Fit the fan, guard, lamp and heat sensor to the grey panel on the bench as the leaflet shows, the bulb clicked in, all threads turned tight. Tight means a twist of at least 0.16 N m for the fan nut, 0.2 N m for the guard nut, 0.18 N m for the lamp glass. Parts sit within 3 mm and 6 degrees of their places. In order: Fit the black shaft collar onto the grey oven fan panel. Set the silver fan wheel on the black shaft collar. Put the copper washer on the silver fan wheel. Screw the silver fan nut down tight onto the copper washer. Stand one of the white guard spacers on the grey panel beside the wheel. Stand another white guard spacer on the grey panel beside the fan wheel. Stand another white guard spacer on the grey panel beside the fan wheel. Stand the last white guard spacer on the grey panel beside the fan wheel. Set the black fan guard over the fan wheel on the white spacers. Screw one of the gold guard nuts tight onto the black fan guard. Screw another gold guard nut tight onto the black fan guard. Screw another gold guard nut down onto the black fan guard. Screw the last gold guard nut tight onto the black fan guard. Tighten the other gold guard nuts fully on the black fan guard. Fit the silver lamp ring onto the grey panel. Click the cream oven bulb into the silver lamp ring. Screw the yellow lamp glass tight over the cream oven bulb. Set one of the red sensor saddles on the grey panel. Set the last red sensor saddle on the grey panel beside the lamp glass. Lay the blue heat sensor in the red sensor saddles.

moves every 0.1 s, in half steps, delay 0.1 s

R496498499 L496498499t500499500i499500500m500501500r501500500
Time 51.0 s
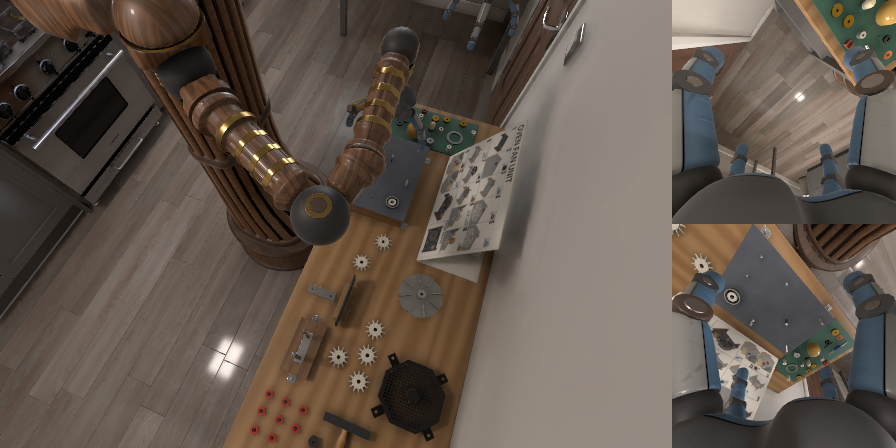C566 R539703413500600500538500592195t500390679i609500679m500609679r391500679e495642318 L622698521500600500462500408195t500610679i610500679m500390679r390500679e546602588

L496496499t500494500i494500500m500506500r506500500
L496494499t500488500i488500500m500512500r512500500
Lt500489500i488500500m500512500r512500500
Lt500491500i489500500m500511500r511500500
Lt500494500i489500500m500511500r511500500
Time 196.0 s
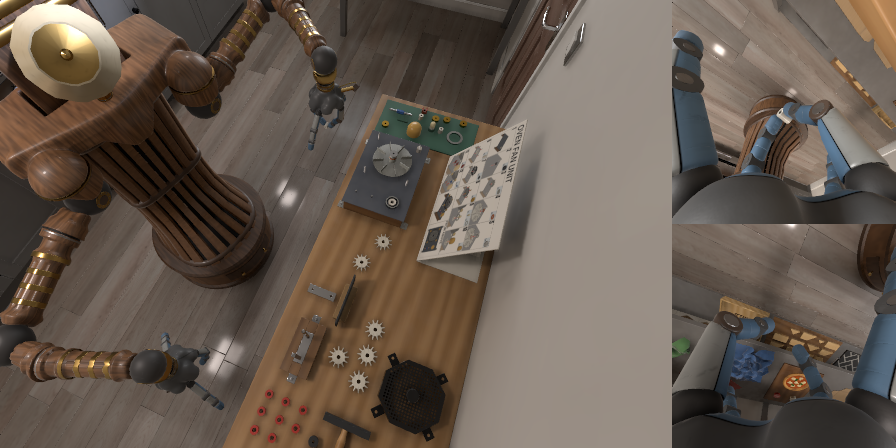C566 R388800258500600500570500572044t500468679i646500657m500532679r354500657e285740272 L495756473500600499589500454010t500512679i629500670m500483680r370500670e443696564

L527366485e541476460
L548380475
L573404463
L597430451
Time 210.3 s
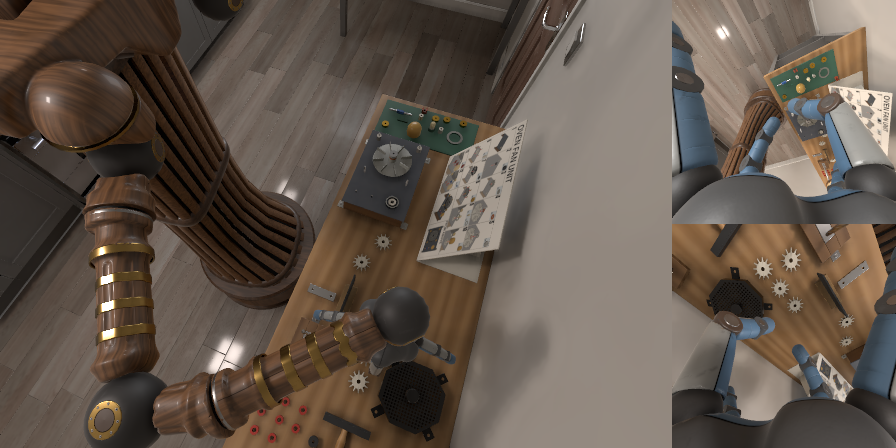C566 R528700272500600500531500595044t500468679i646500657m500532679r354500657e429641240 L585637504500600500600500497023t500521678i643500660m500478679r354500658e492590549

L496496477
L490494452500498500500
L487496420503496499500
L488508400504494500500
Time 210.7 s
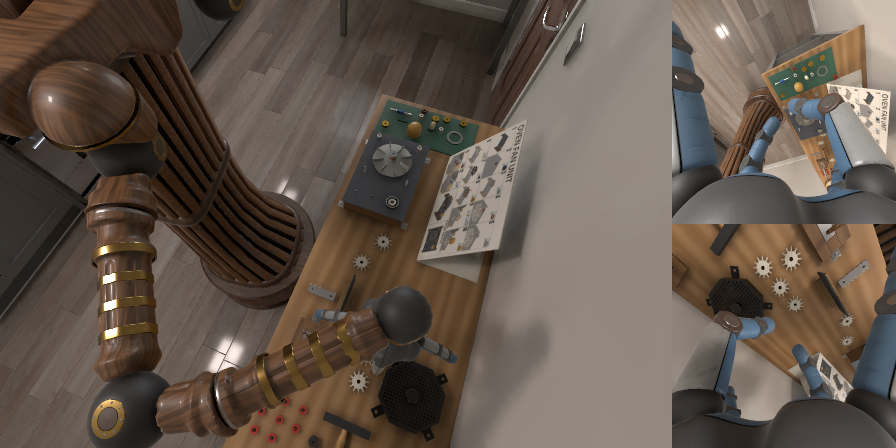C566 R529700272500600500531500595044t500468679i646500657m500532679r354500657e429641240 L585637497500600500600500498023t500521678i643500660m500478679r354500658e495588546

L490538402502494501500
L490568417502494501500
L493594450502494501500
L495610479500494500500
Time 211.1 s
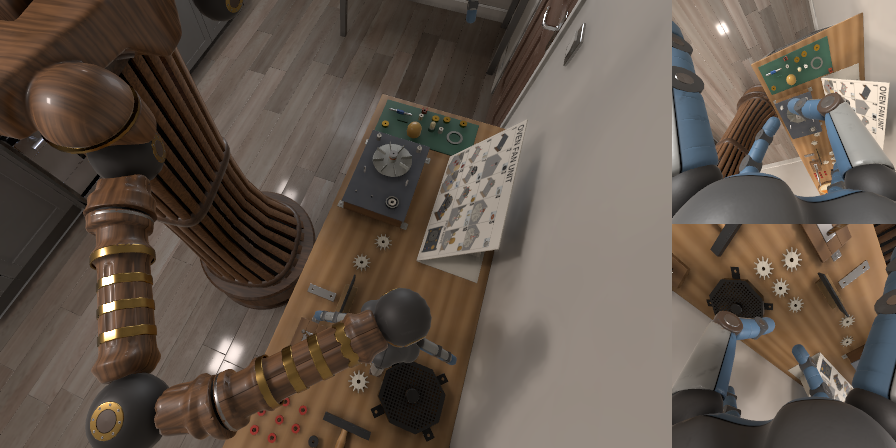C566 R529700271500600500531500595044t500468679i646500657m500532679r354500657e429641240 L583647477500600503600500503023t500521678i643500660m500478679r354500658e502590541

L495616496500494500500
L497616503501494498500
L497616501503494499500
L497616501503494499500
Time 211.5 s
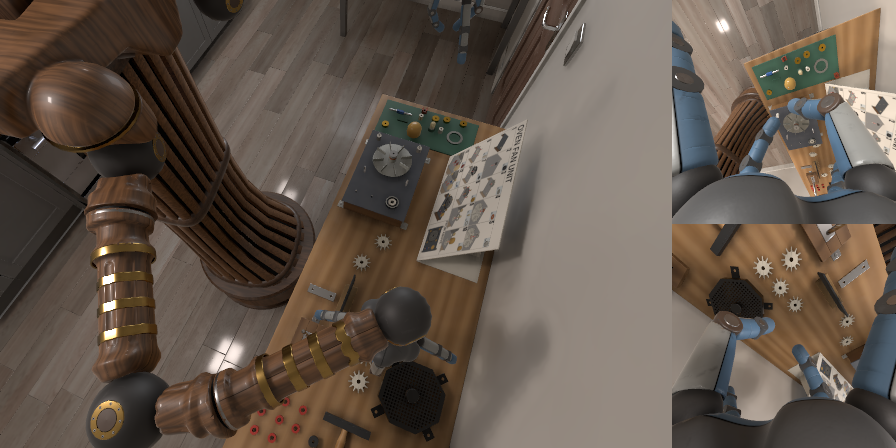C566 R529700272500600500531500595044t500468679i646500657m500532679r354500657e429641240 L583673476499600505600500507023t500521678i643500660m500478679r354500658e506601543

L498616499503494499500
L498614499503494499500
L498614499503494499500e522568498
L497614501503494499500
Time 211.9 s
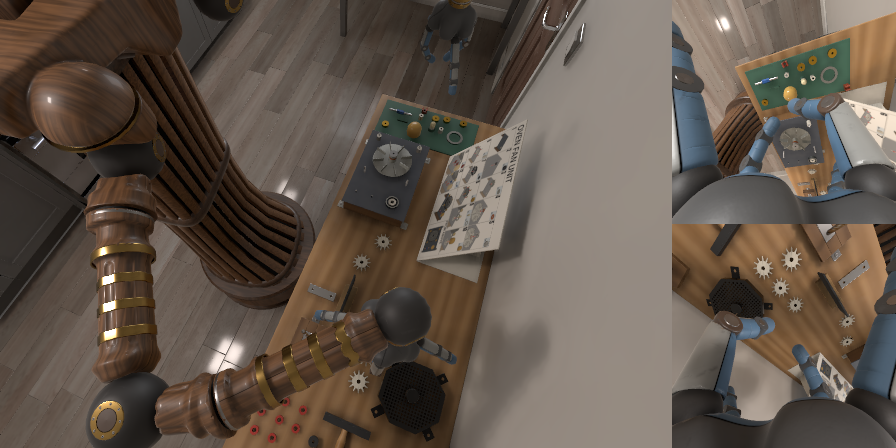C566 R529700272500600500531500595044t500468679i646500657m500532679r354500657e429641240 L583696476499600507599501512023t500521678i643500660m500478679r354500658e509610544

L497616503503494499500
L497614501503494499500
L497608501503494499500
L498600499
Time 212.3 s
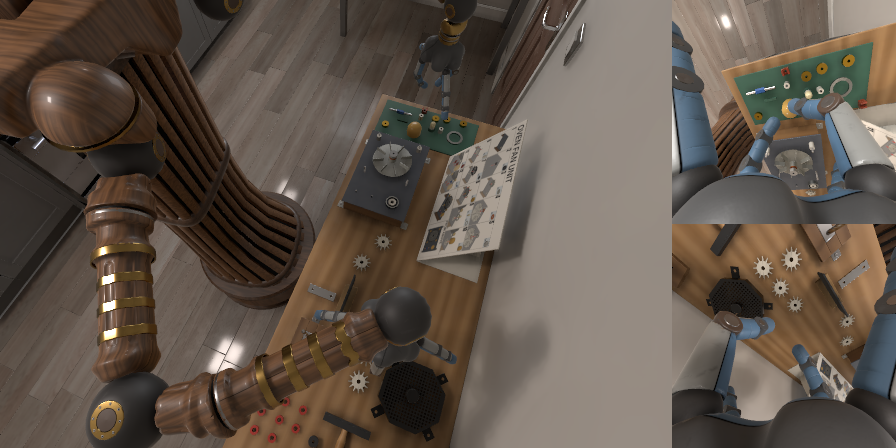C566 R529700272500600500531500595044t500468679i646500657m500532679r354500657e429641240 L583725476498600509599501517023t500521678i643500660m500478679r354500658e514628542

L498584499501496498500
L496566500501496498500
L497544501
L497526501
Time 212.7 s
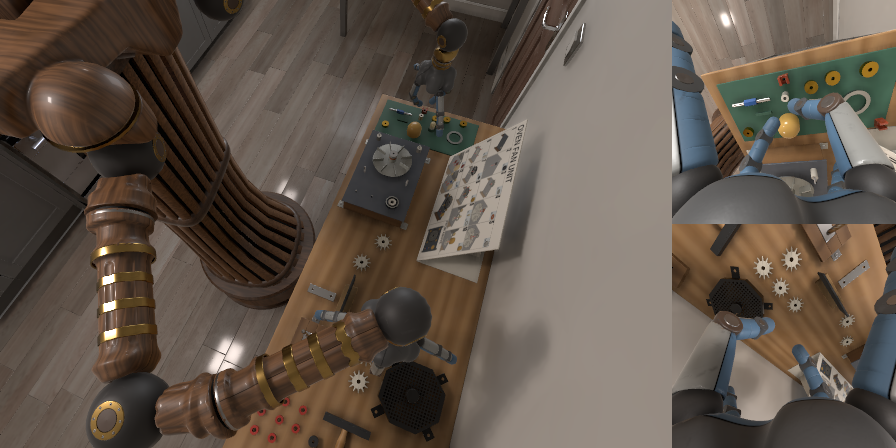C566 R529700272500600500531500595044t500468679i646500657m500532679r354500657e429641240 L583742476498600510598500520023t500521678i643500660m500478679r354500658e516636540

L497512501500500500500
hold
L498500499
hold
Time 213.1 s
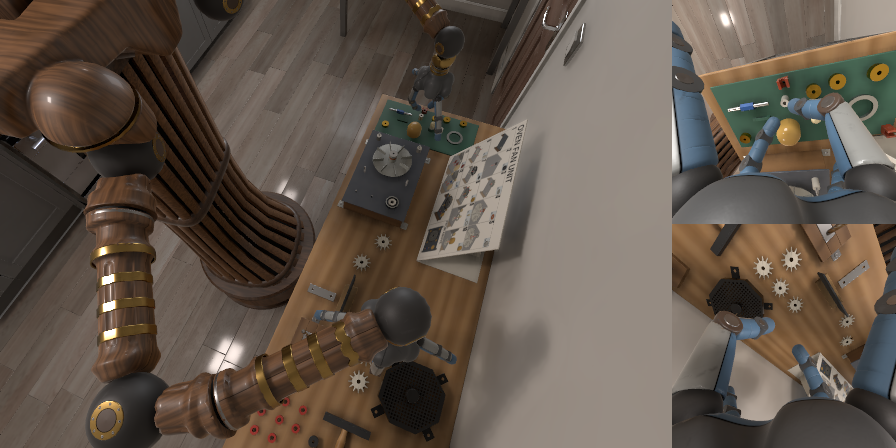C566 R529700272500600500531500595044t500468679i646500657m500532679r354500657e429641240 L583745476498599510598500520023t500521678i643500660m500478679r354500658e516637540

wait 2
L497516501
L497534503
R497498501 L495542502
L497542503501498498500
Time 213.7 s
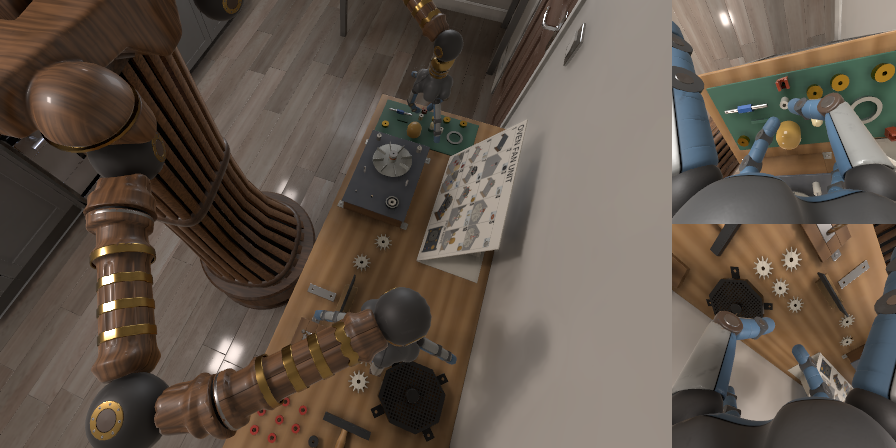C566 R529700272500600500531500595044t500468679i646500657m500532679r354500657e429641240 L582750476498600510598500520023t500521678i643500660m500478679r354500658e516641539

L497534501
L497524501
hold
L497502501
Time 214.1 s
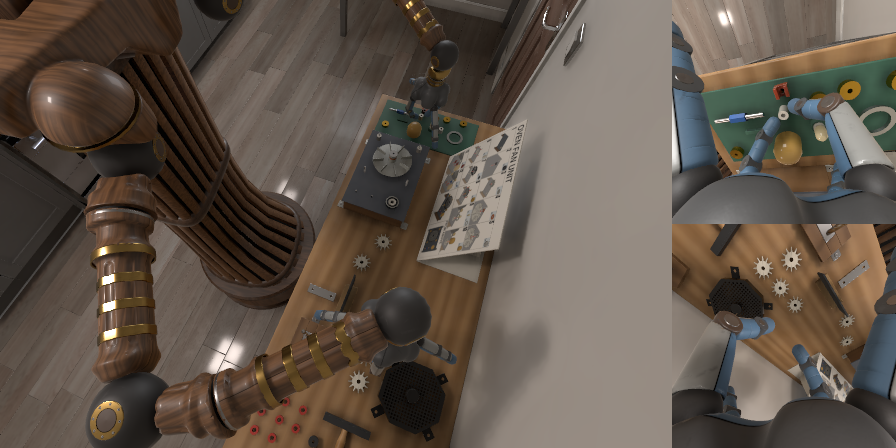C566 R529700272500600500531500595044t500468679i646500657m500532679r354500657e429641240 L582757476498599510598500521023t500521678i643500660m500478679r354500658e517644538

hold
Lt500496500i503500497m500504500
hold
Lt500496500m500505500
Lt500496500m500505500
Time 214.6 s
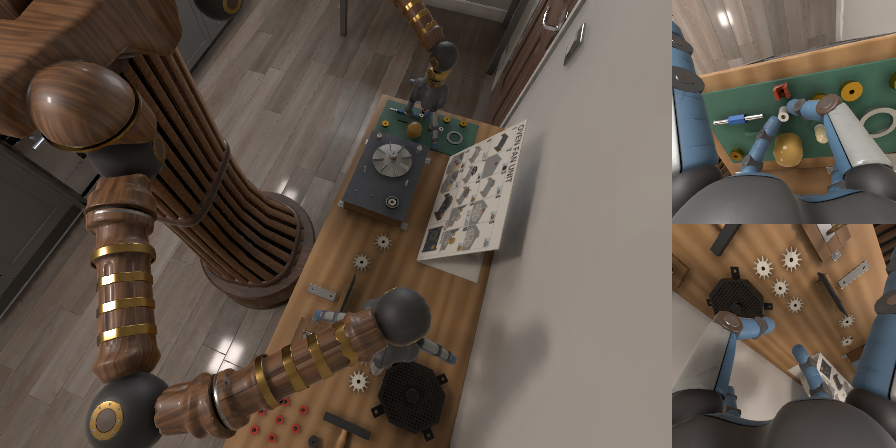C566 R529700272500600500531500595044t500468679i646500657m500532679r354500657e429641240 L582757476498599510598500520017t500518678i643500661m500481679r354500658e517644538

Lt500496500m500505500
Lt500496500m500505500
Lt500498498i503500497m500504497r501500501
Lt500497497i499500501m500506495r506500505
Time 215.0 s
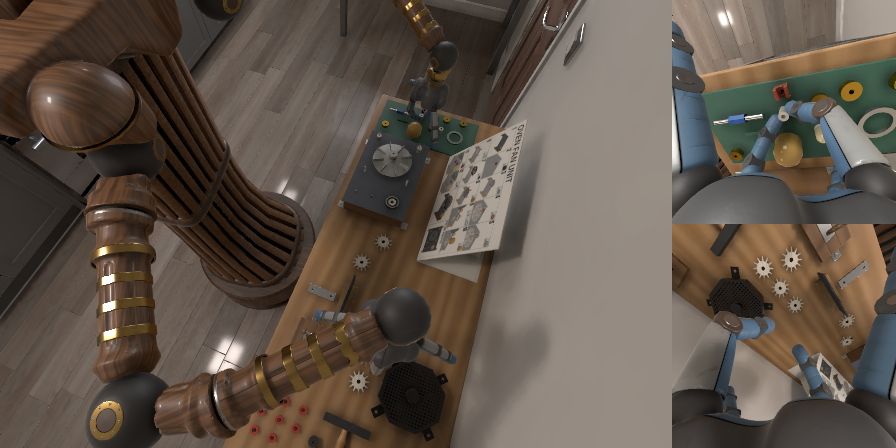C566 R529700272500600500531500595044t500468679i646500657m500532679r354500657e429641240 L582757476498599510598500520012t500516679i642500661m500484680r354500658e517644538

Li497500503r508500506
Lt500494498i496500503m499508497r508500506
Li496500503m499507498r508500506
Li496500503
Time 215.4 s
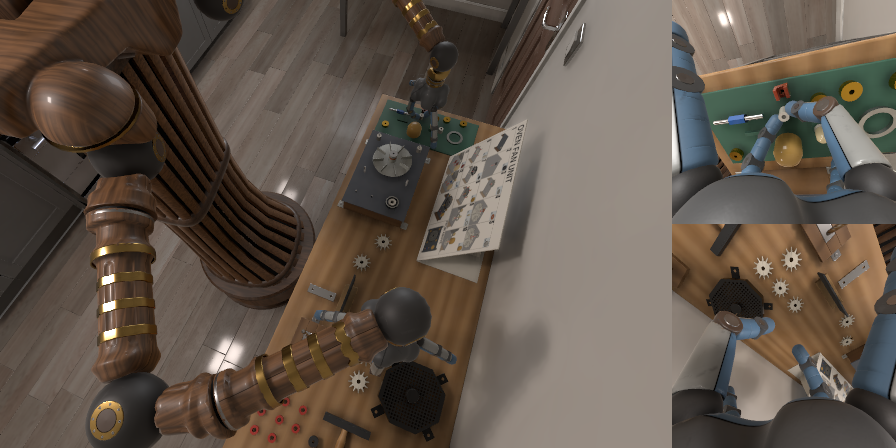C566 R529700272500600500531500595044t500468679i646500657m500532679r354500657e429641240 L582757476498599510598500520011t500516678i639500664m501485678r361500663e517644538

Li495500504r506500504
L497484501i495500503m499508496r506500504
L497458501i497500502r506500504
L494432498500510500500
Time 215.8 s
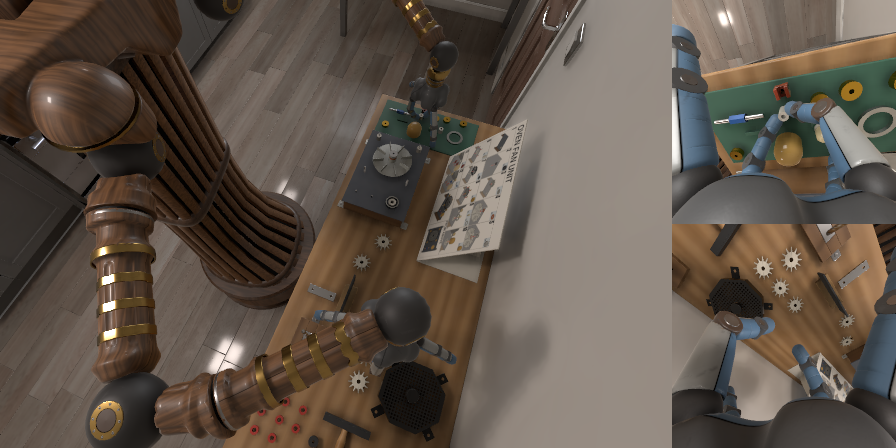C566 R529700272500600500531500595044t500468679i646500657m500532679r354500657e429641240 L582756476498599510598500520011t500515679i634500668m501484679r368500668e517644538

L489412489500528500500i497500502r503500502
L479408477500544500500
L465416463500554500500e497454503
L453432448499558502500
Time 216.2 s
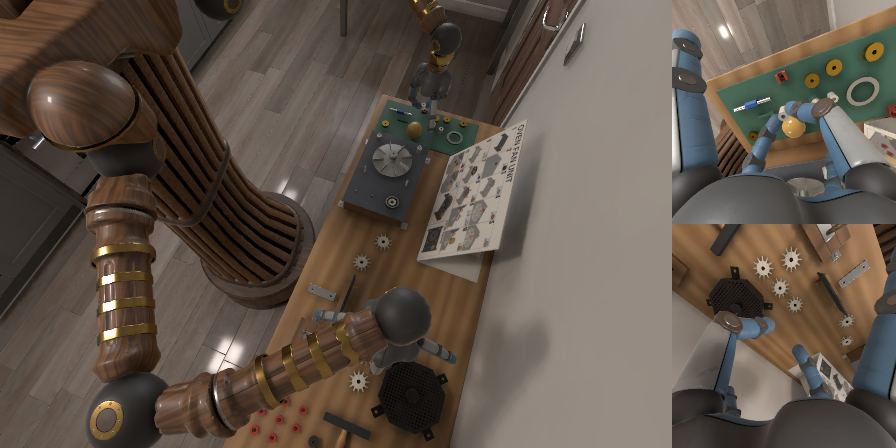C566 R529700272500600500531500595044t500468679i646500657m500532679r354500657e429640240 L579737472501599510600499496011t500515679i630500670m500485679r373500671e514630541

L445452437499558502500
L437470429500558500500
L434480426500558500500
L434486424499558502500
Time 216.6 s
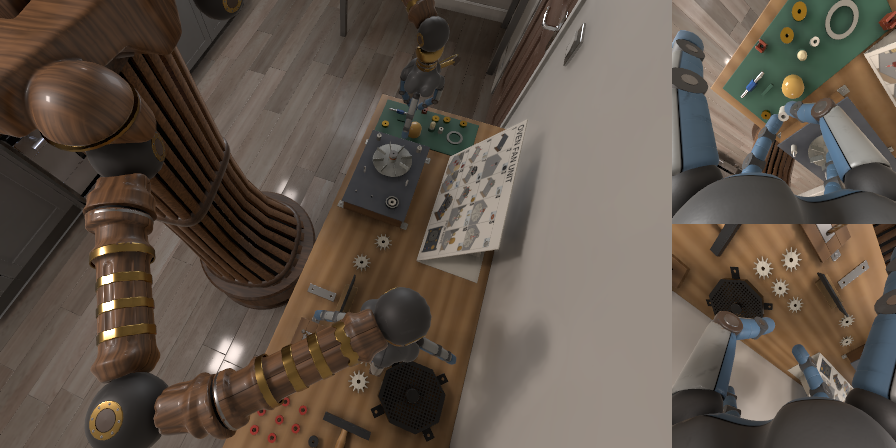C566 R529700272500600500531500595044t500468679i646500657m500532679r354500657e429640240 L567727458506599509588499453011t500515679i629500670m500485679r373500671e516623539

L434488424499558502500
L434490426499558502500
L432490425499558502500
L434488426499558502500
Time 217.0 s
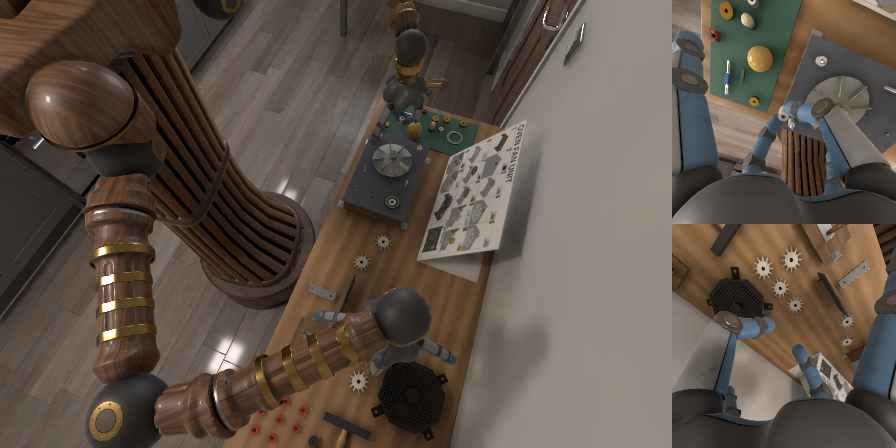C566 R529700272500600500531500595044t500468679i646500657m500532679r354500657e429640240 L555725443508599506563500422011t500515679i629500670m500485679r373500671e520622534

L434488426499558502500
L433490428500558500500
L433490428500560500500
L437496429499558502500
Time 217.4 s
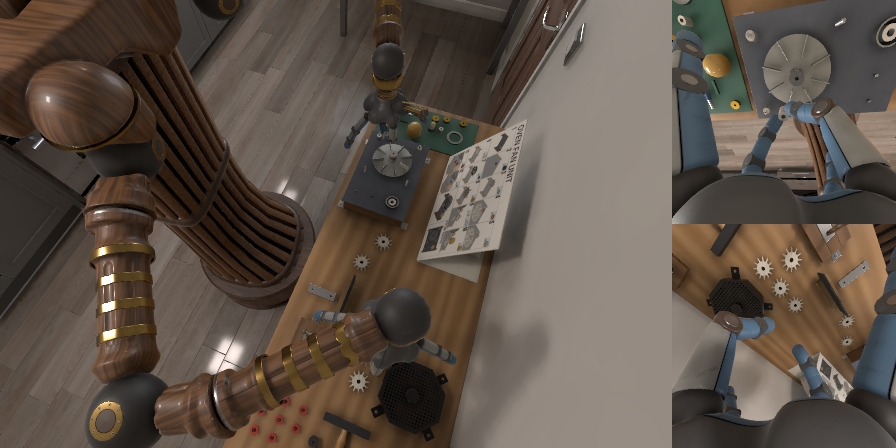C566 R529700271500600500531500595044t500468679i646500657m500532679r354500657e429640240 L539723424510599502517500401011t500515679i629500670m500485679r373500671e529619520

L440508433497554501500
L451524448497548501500
L469540469499540502500
L483542487499528502500
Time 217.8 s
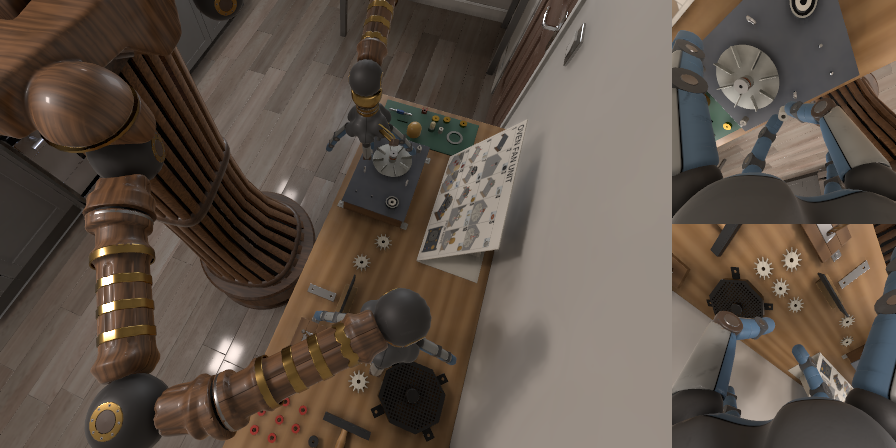C566 R529700271500600500531500595044t500468679i646500657m500532679r354500657e429640240 L528725411510599498481500402011t500515679i629500670m500485679r373500671e533621511

L493536497498514499500
L497522501
L499510504
hold
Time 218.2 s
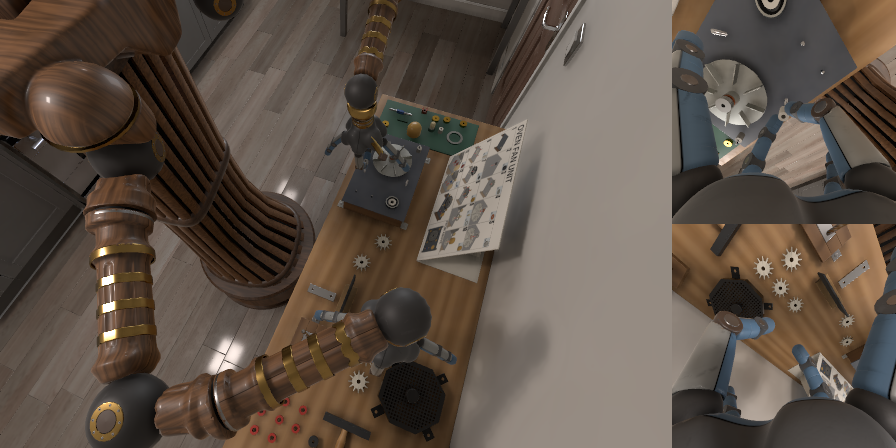C566 R529700272500600500531500595044t500468679i646500657m500532679r354500657e429640240 L526733409510599497468500405011t500515679i629500670m500485679r373500671e535626508

hold
hold
hold
hold
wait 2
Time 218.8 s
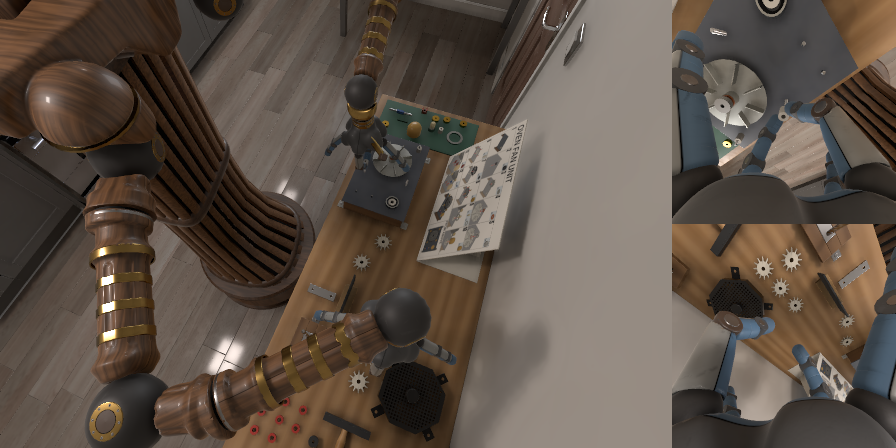C566 R529700271500600500531500595044t500468679i646500657m500532679r354500657e429640240 L526733409510599497468500405011t500515679i629500670m500485679r373500671e535626508

L499500504
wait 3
L497502503
L497506503
L497508503
L499510504
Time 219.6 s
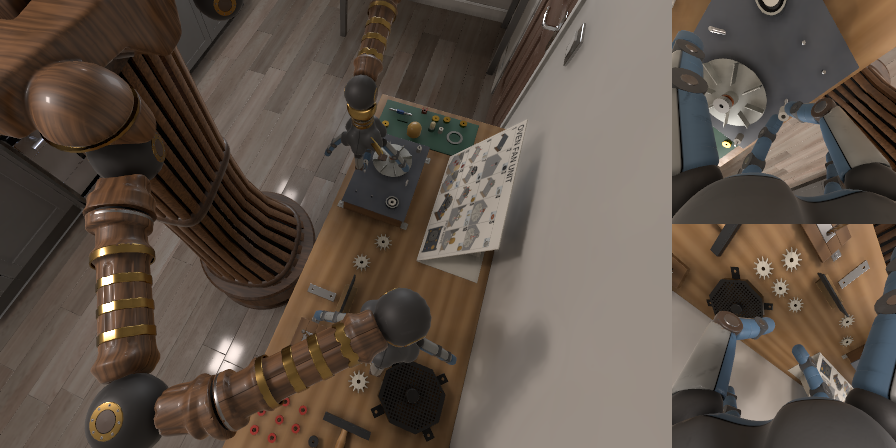C566 R529700271500600500531500595044t500468679i646500657m500532679r354500657e429640240 L526734410510599497468500405011t500515679i629500670m500485679r373500671e535627508

L499510504
L497510503
L497510503
L499510504
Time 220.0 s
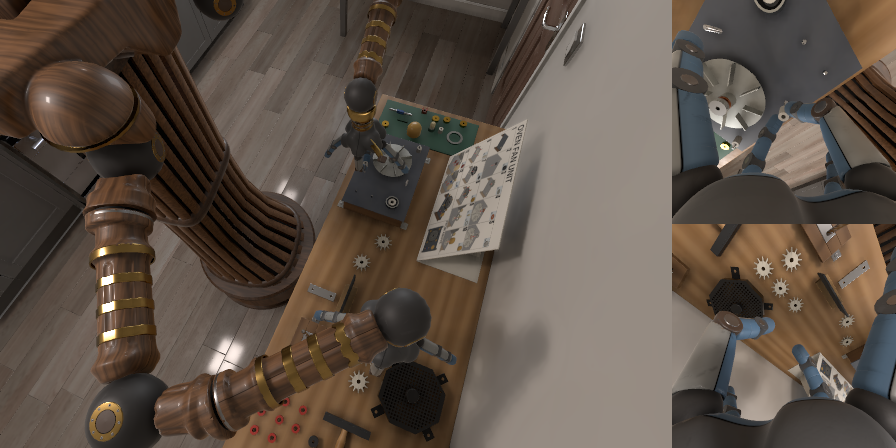C566 R529700271500600500531500595044t500468679i646500657m500532679r354500657e429640240 L526736410510599497468500405011t500515679i629500670m500485679r373500671e535629508

L499510502
L499510502
L499510504
L499510504
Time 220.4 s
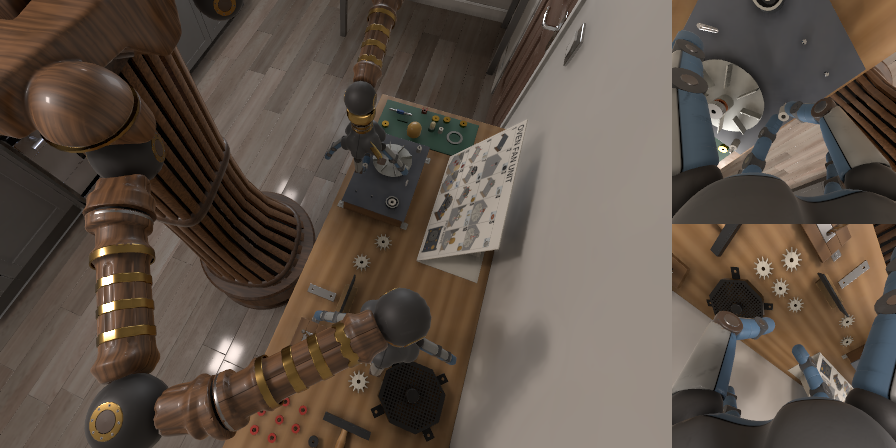C566 R529700271500600500531500595044t500468679i646500657m500532679r354500657e429640240 L526739410510599497468500405011t500515679i629500670m500485679r373500671e535631508

L499512504
L499512504
L499510504
L499510504
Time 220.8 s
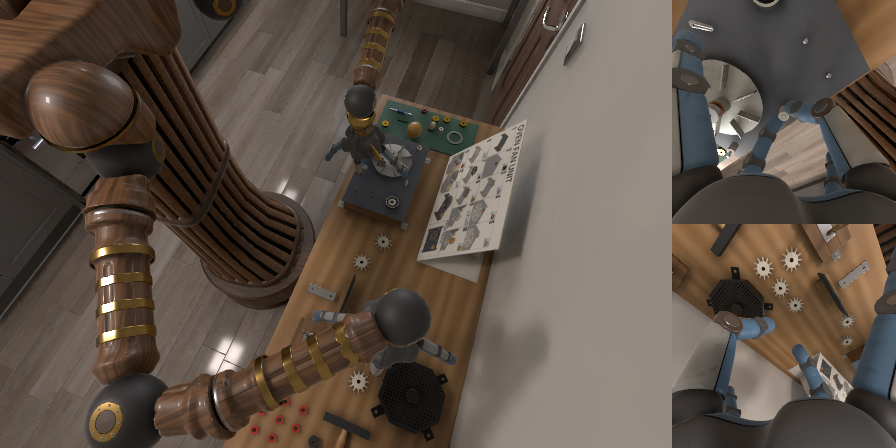C566 R529700271500600500531500595044t500468679i646500657m500532679r354500657e429640240 L526742410510599497468500405011t500515679i629500670m500485679r373500671e535633508

L499510504
L499510504
hold
hold
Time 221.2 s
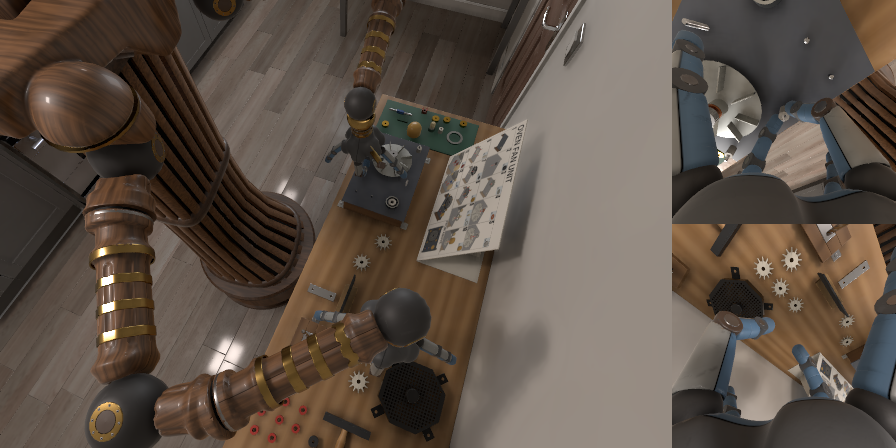C566 R529700271500600500531500595044t500468679i646500657m500532679r354500657e429640240 L526744410510599497468500405011t500515679i629500670m500485679r373500671e535634507

hold
Lt500498499m499503499
Lt500501500m500499500
hold
Lt500501500m500498500
L497500501t500502500m500497500
Lt500503500m500496500
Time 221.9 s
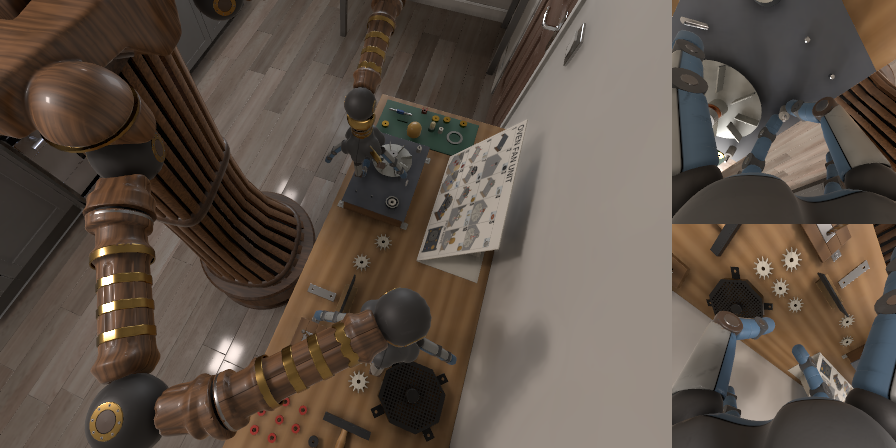C566 R529700271500600500531500595044t500468679i646500657m500532679r354500657e429640240 L526744410510599497468500405014t500518680i629500670m500484679r373500671e535634507

Lt500504499i507500495m500495500r492500495
Lt500502499i512500491m500497500r487500491
Li513500490r486500490
Li510500492r489500491
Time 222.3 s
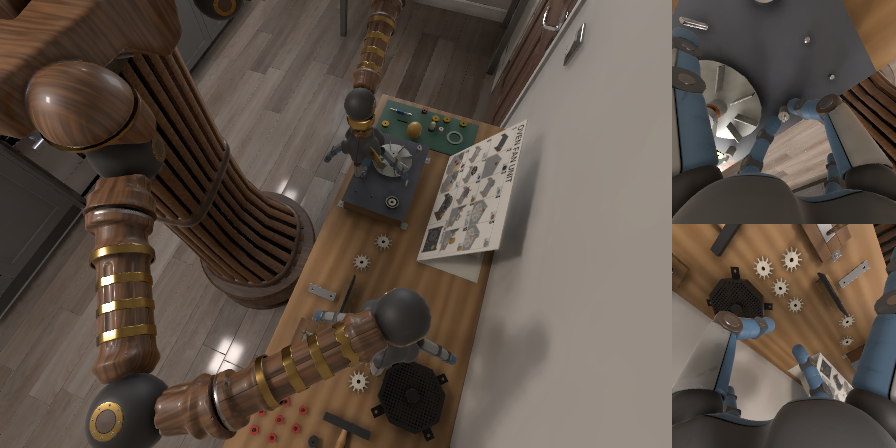C566 R529700271500600500531500595044t500468679i646500657m500532679r354500657e429640240 L526744410510599497468500405022t500521679i637500665m500480679r364500666e536634507

L499482502i506500495r493500494
L499458504i504500497r495500496
L516438514502500501500t500501500m500499500
L542426531504500501500i501500499e483446534
